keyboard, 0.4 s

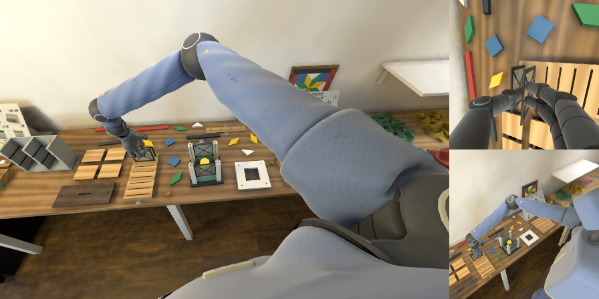R -448 778 637, -3 95 31, 7 31 -95, 0, tips 0 -12 176, 15 11 178, -15 11 178. Base. Camera 907, 0 77 64, 100 0 0

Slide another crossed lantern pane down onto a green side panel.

> d14 r92 s1 k2 e12 j4 x1 index 0 -1 -1 middle 0 -1 -1
